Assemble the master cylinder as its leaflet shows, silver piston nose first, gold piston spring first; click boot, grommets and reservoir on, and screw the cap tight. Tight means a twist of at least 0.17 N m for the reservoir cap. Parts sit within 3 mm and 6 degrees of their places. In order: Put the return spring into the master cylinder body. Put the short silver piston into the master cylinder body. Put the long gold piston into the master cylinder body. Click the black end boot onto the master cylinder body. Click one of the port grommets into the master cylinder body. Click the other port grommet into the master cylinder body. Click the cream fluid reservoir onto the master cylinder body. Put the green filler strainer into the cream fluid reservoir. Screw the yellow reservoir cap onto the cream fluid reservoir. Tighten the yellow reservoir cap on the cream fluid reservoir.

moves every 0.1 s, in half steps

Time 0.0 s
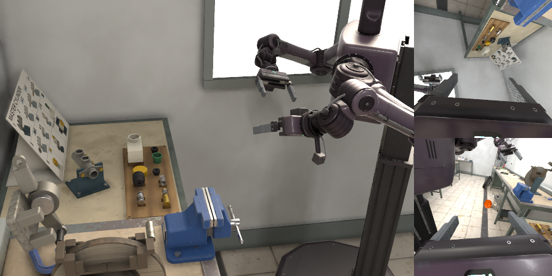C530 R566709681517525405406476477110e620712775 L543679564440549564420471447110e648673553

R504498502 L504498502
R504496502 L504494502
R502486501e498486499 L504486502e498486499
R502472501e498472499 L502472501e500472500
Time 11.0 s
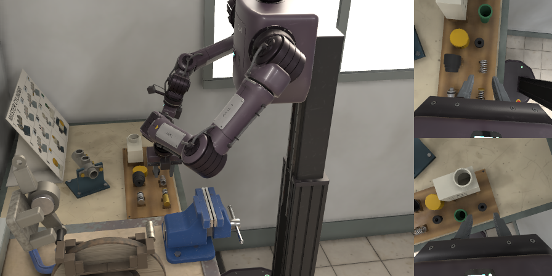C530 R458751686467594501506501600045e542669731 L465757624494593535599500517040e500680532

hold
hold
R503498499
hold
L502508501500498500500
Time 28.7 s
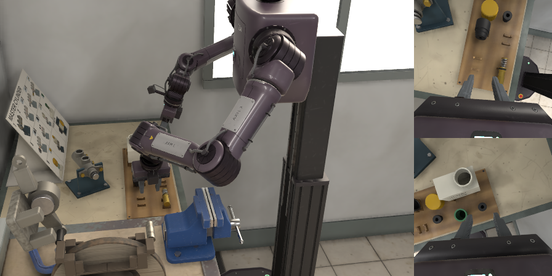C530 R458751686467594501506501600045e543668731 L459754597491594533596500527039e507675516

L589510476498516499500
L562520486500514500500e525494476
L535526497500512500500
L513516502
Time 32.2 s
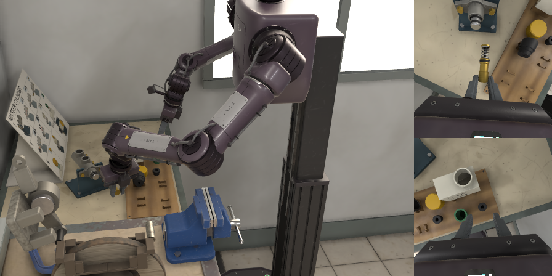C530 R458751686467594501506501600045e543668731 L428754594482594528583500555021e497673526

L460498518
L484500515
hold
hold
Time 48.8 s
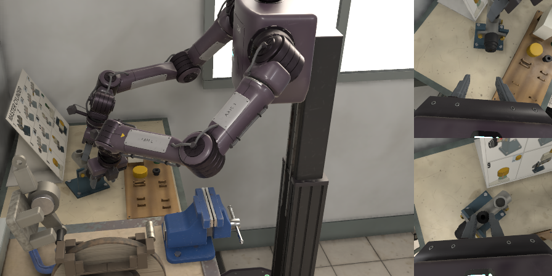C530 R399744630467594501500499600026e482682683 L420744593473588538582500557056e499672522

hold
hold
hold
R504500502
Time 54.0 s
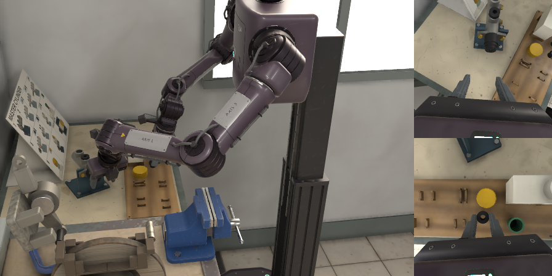C530 R452758647469595491473500596026e517679721 L420744593473588538582500557056e499672522

R418452491e461530452
R408460489
R404462487
R405462490
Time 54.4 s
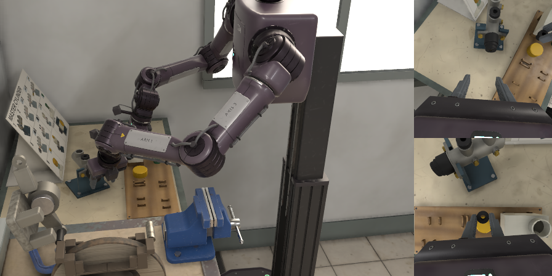C530 R431750645470595491474500596026e506685710 L420744593473588538582500557056e499672522

R407462491
R405462490
R405462490e432488447
R405462490
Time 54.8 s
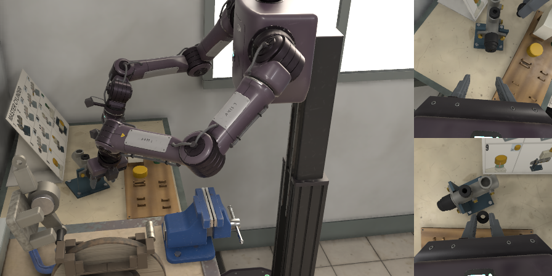C530 R410742643470595491473501596026e491683699 L420744593473588538582500557056e499672522

R409464490
R418466491
R441484494
R464502496
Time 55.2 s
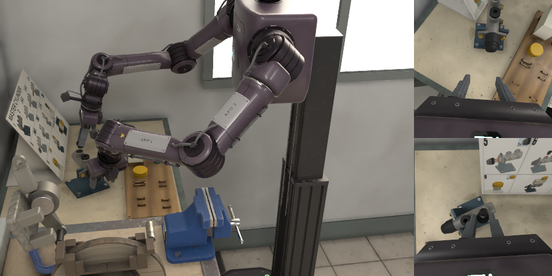C530 R393737640470595491473500596026e479676690 L420744593473588538582500557056e499672522

R487506500
R499500502
hold
hold
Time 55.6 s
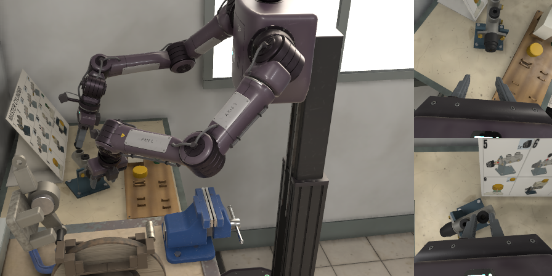C530 R392738640469595491474500596026e478676689 L420744593473588538582500557056e499672522

R504506502
R504512500502500501500
R504514500
R504512500
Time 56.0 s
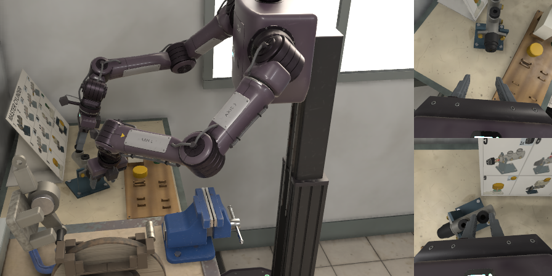C530 R392741641469595492473499596026e478676689 L420744593473588538582500557056e499672522

R504512502
R502512501
R503516499
R503516499
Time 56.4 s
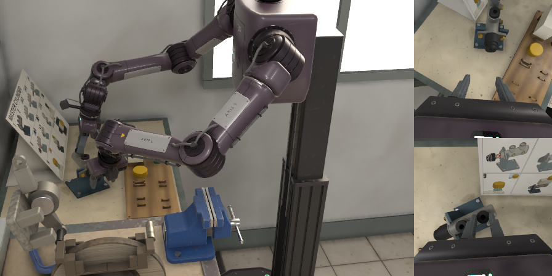C530 R392744641469595492474499596026e478677689 L420744593473588538582500557056e499672522

hold
hold
R504500500500500500500
R504496500
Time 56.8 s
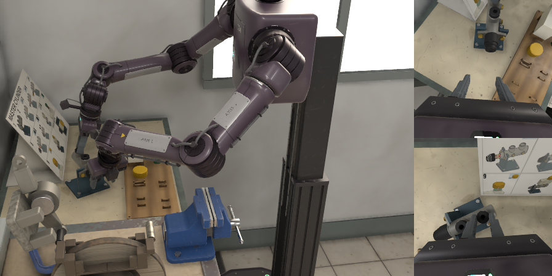C530 R392744641469595492474499596026e479677690 L420744593473588538582500557056e499672522

R504494500
hold
hold
hold
R503496499500500500516
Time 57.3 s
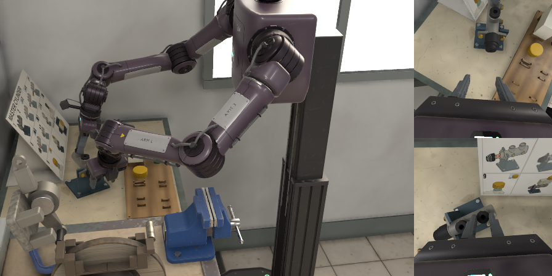C530 R392744641469595492474499596026e479677690 L420744593473588538582500557056e499672522

R503498499
hold
hold
hold
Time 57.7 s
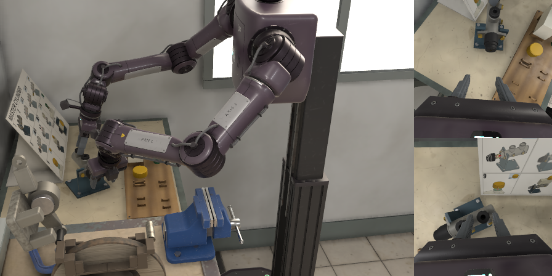C530 R392744641469595492474499596042e479677690 L420744593473588538582500557056e499672522

hold
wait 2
R508488502500508500500
R511480505500518500532
R516478508500528500500e511514492
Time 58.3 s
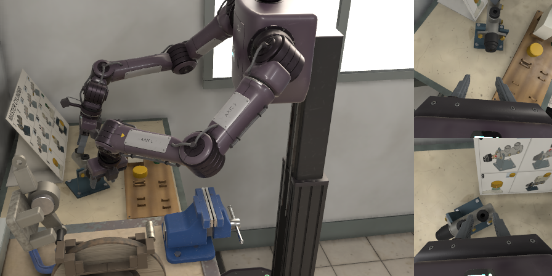C530 R393742641468595494480499598042e479677690 L420744593473588538582500557056e499672522

R524478509500532500500
R529482514499534502500
R532488517500536500500
R536496522500536500500
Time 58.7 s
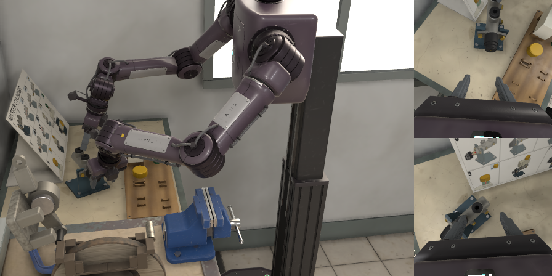C530 R398738644467595502507500600074e484682689 L420744593473588538582500557056e499672522

R539500521502536501500
R541504522502536501500
R540504519500536500500
R539502521500536500500
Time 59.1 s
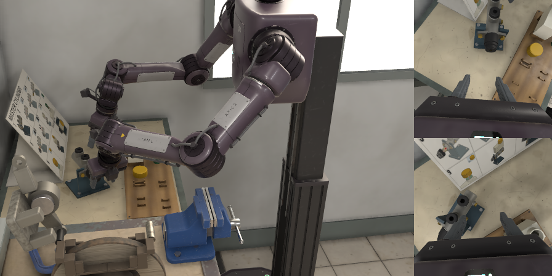C530 R407739649469594512534500594074e491687688 L420744593473588538582500557056e499672522

R541502520500536500500
R541502520500536500500e542528473
R541502522502536501500e545526475
R542502523502536501500e538520481
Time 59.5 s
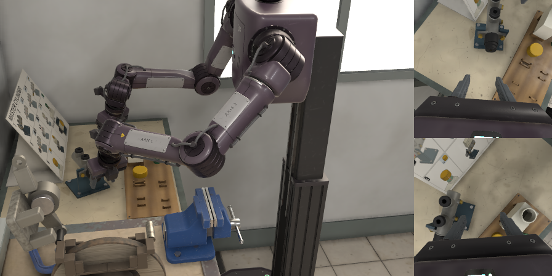C530 R415740654473594520559500581074e501694682 L420744593473588538582500557056e499672522

R542502523500536500500e532516484
R541502522500536500500e531512486
R541502522502536501500
R541502520502534501500
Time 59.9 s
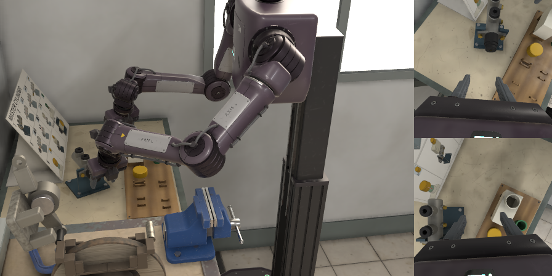C530 R424741659479594527579500561074e510698679 L420744593473588538582500557056e499672522

R541502520500536500500
R541504520500536500500
R541504522500536500500
R533508518500534500500
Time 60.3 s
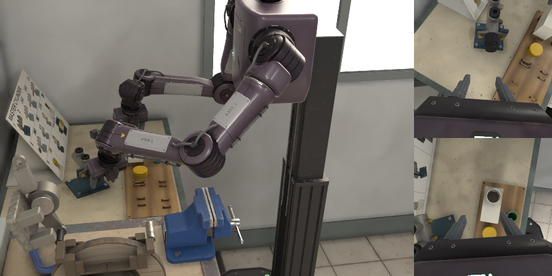C530 R433742664487594531593500537074e517699678 L420744593473588538582500557056e499672522

R525514517500532500500
R515514514502524501500
R507512508502518501500
R505508504
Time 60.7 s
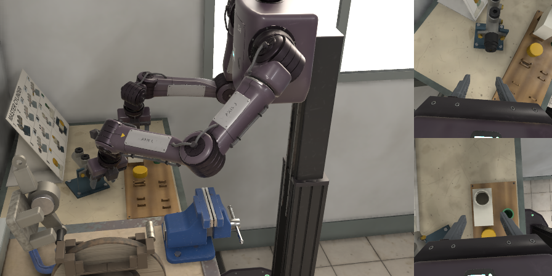C530 R436745667493594534598501518074e519700679 L420744593473588538582500557056e499672522

hold
hold
hold
R499520506
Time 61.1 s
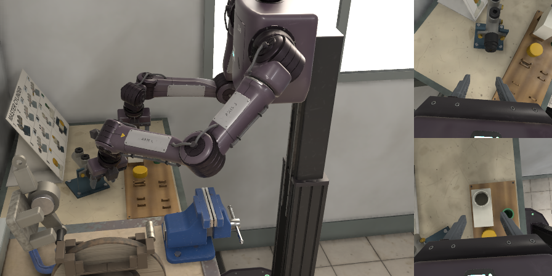C530 R436746667493594534598501517074e519700679 L420744593473588538582500557056e499672522

R498542514
R498546519
R498542517498500499500
R499538515
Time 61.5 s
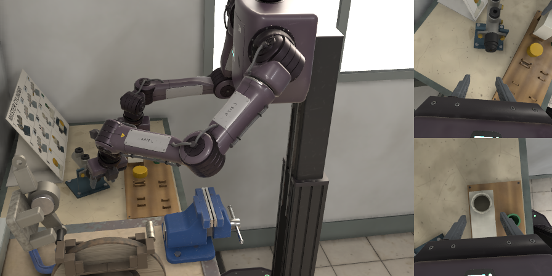C530 R435756671494594533598500517074e517698686 L420744593473588538582500557056e499672522

R500532513
R503518508
hold
R503500499
R501498498500500500460
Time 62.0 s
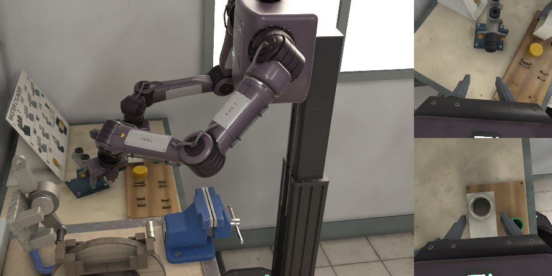C530 R435760672494594533598500517074e515697690 L420744593473588538582500557056e499672522

R500498500500500500460
R502498501500500500460
R502498501500500500460
R503498499500500500460
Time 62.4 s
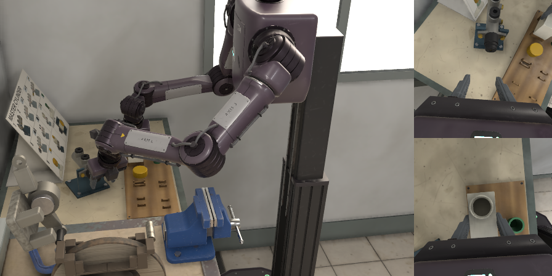C530 R435760672494594533599500517054e515697690 L420744593473588538582500557056e499672522

R503498499500500500490
R503498499500500500490
R503498499500500500490
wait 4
R501476498
R499450497500496500500
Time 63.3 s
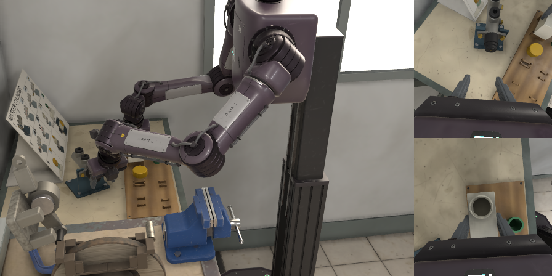C530 R435758672494594533598500517053e516697688 L420744593473588538582500557056e499672522

R490432489502486501500
R476424475502476501500
R457428460500472500500
R443436448500472500500
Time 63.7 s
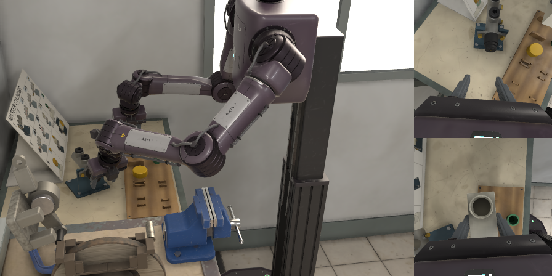C530 R429743667489594532594500533053e514699679 L420744593473588538582500557056e499672522

R437440443502472501500
R437442441499472502500
R441448443499472502500
R444454446499476502500
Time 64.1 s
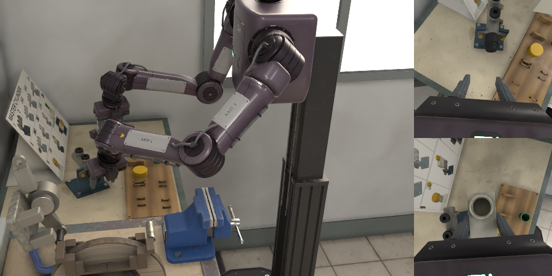C530 R415731654482594529585500553053e501695670 L420744593473588538582500557056e499672522

R456470457500488500500
R468486469500496500500
R484496483
hold
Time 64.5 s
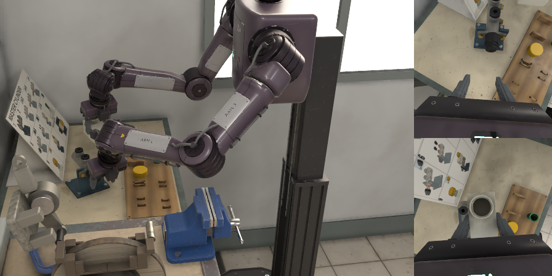C530 R407727646481594528582500557053e492691667 L420744592473588538582500557056e499672522

R504496502
hold
hold
hold
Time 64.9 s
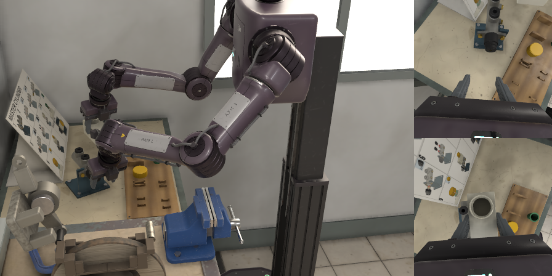C530 R407727646480594528582500557053e492691667 L420744593473588538582500557056e499672522

R485500484
R468500469
R458500462
R456500459
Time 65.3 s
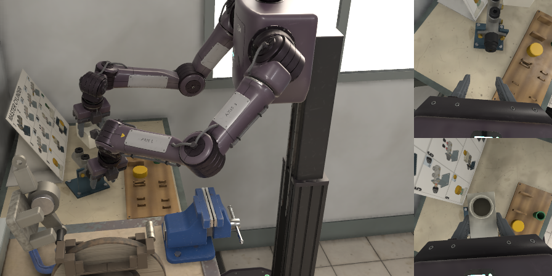C530 R401727640481594528582500557053e485686666 L420744593473588538582500557056e499672522

R466504468
R482510482
R496514494
R503514499
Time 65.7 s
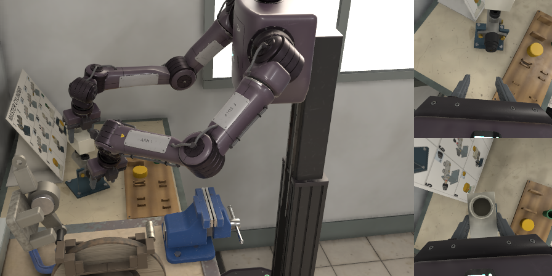C530 R395730635481594528582500557053e479680666 L420744592473588538582500557056e499672522

R504514502
R502512501
R503514499
R504516500
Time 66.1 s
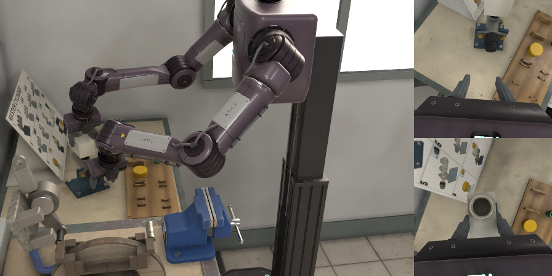C530 R395733635480594528582500557053e479680667 L420744593473588538582500557056e499672522

R504518502
R504516502
R502510501
hold
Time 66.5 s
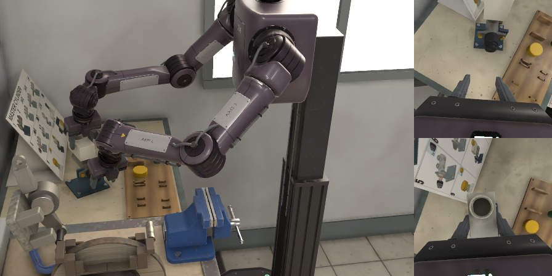C530 R395736635481594528582500557054e478679667 L420744593473588538582500557056e499672522

R503500499
R504494500
R504492500
hold
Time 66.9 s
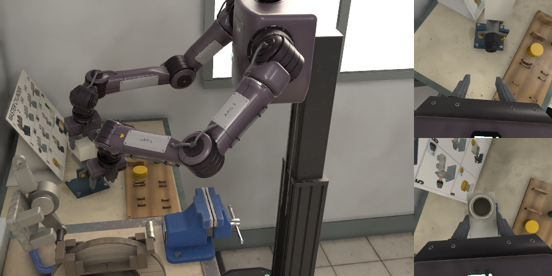C530 R395736635481594528582500557053e479680667 L420744593473588538582500557056e499672522

hold
hold
R503496499500500500517
R503498499
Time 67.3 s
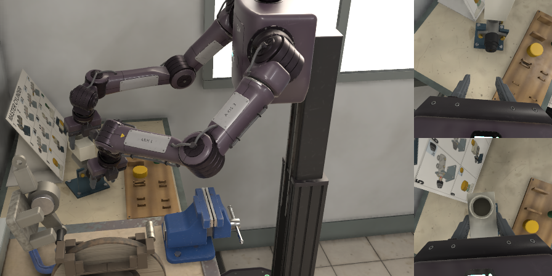C530 R395736635481594528582500557053e478680667 L420744593473588538582500557056e499672522

hold
hold
hold
hold
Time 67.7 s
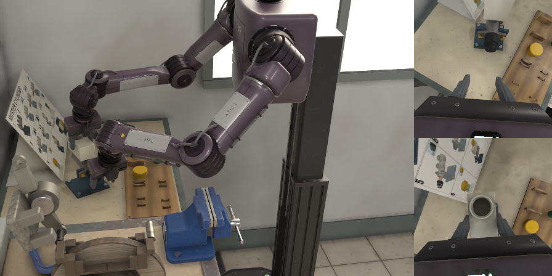C530 R395736635481594528582500557056e478680667 L420744593473588538582500557056e499672522

hold
hold
hold
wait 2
R505498504
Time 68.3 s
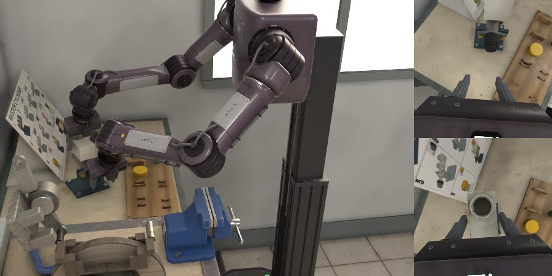C530 R395736635481594528582500557070e478680667 L420744593473588538582500557056e499672522

hold
hold
hold
R509474495500492500500
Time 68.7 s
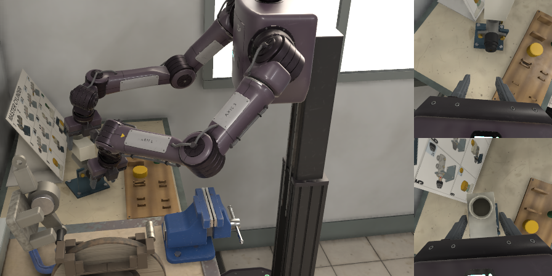C530 R396735636481594528581500558070e478680667 L420744593473588538582500557056e499672522

R517448493500482500487
R533442496498472499500
R548450506499466497500
R564478524501464498500
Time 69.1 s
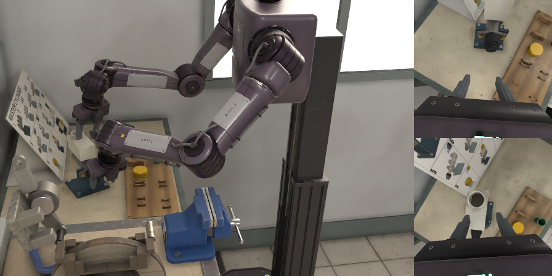C530 R403724636475594522566500575057e486686664 L420744592473588539582500557056e499672522

R576506536501464498500
R584528547501466498500e591548528
R587540551501468498500e595542548
R587546551500468500500e593532556
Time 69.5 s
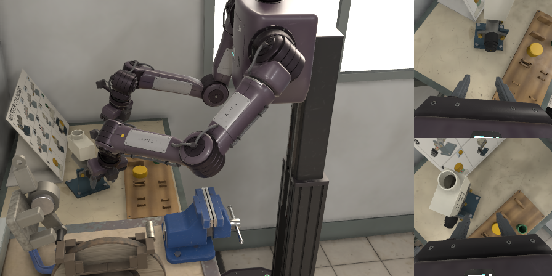C530 R421731646471594515545500589057e507697669 L420744593473588539582500557056e499672522

R587546551500468500500e590520561
R587546551499468497500e588508571
R584544551499468497500e582492593
R584544551500468500500e569470624
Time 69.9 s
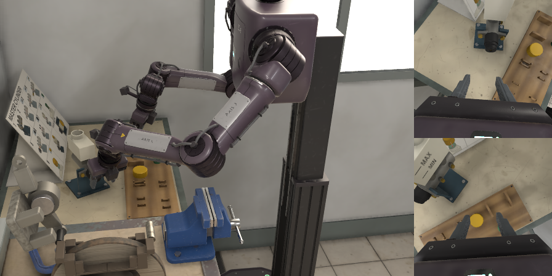C530 R440741658468595507522500598057e528699687 L420744593473588538582500557056e499672522

R587544551500470500500
R585544550499470497500
R577544544499470497500
R551542527498476499500
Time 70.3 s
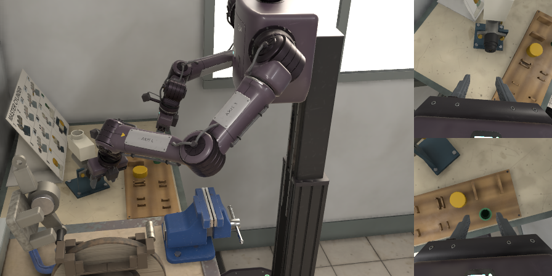C530 R457751668469595500499500600057e538682719 L420744593473588538582500557056e499672522

R524536514500482500500
R506520505
R504506502500498500500
R503500499
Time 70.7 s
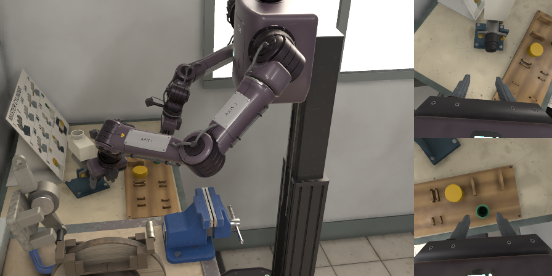C530 R459755669469595498493500600057e538676725 L420744593473588538582500557056e499672522

hold
R503500499
R496514498e498510490
R490528497e495514487
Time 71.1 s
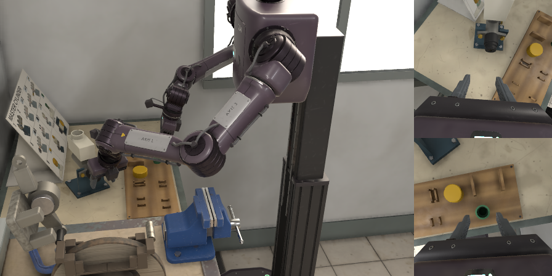C530 R458757669469595498493500600057e538677725 L420744593473588538582500557056e499672522

R490532497
R490530497
R493528497
R495524497
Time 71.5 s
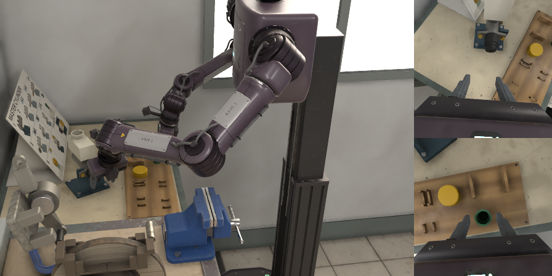C530 R455764669469595498493500600057e536679723 L420744593473588538582500557056e499672522

R498512499
hold
hold
R502498501500500500460
R500498500500500500460
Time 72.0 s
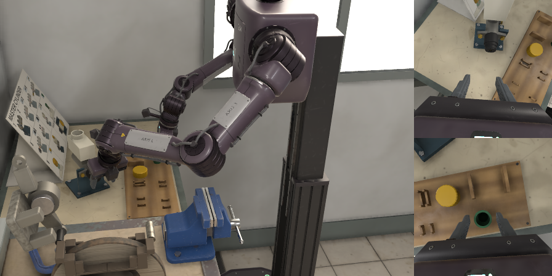C530 R455765669469595498493500600057e535679723 L420744593473588538582500557056e499672522

R501500498500500500460
hold
R503498499500500500460
R503498499499500502490
